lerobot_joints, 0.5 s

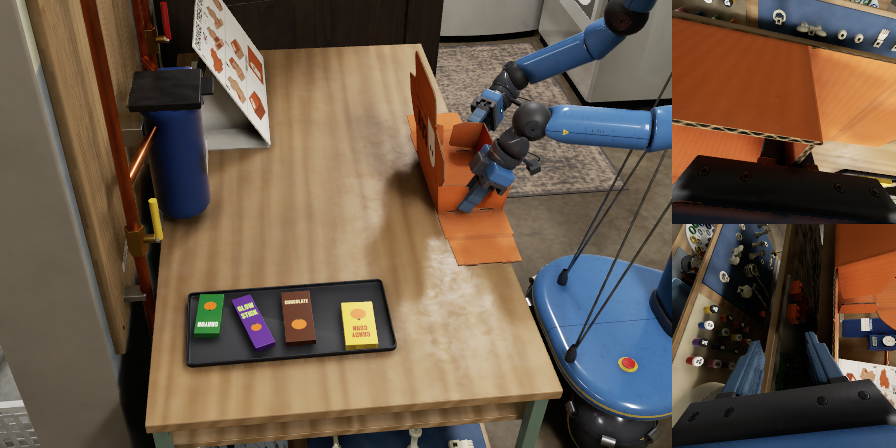R joints 36 3 49 78 -70 -35, 455 -238 731, 66 66 -37, 26 26 93, 52. L joints -16 6 83 -8 -61 18, 561 105 803, 48 -1 -88, 1 100 0, 7. Torso joints 734. Base. Camera 992 1334 1822, -10 -76 -65, -99 12 1
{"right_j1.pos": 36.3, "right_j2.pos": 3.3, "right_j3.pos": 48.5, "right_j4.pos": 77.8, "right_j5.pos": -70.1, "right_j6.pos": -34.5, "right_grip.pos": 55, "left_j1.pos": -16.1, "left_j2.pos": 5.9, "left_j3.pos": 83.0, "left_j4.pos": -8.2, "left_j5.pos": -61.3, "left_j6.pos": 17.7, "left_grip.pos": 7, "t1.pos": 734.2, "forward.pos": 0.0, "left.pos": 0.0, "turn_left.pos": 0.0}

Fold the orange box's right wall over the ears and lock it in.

{"right_j1.pos": 33.2, "right_j2.pos": -1.0, "right_j3.pos": 68.8, "right_j4.pos": 72.0, "right_j5.pos": -74.3, "right_j6.pos": -17.9, "right_grip.pos": 55, "left_j1.pos": -16.3, "left_j2.pos": 5.8, "left_j3.pos": 80.8, "left_j4.pos": -8.8, "left_j5.pos": -59.4, "left_j6.pos": 18.5, "left_grip.pos": 0, "t1.pos": 733.3, "forward.pos": 0.0, "left.pos": 0.0, "turn_left.pos": 0.0}
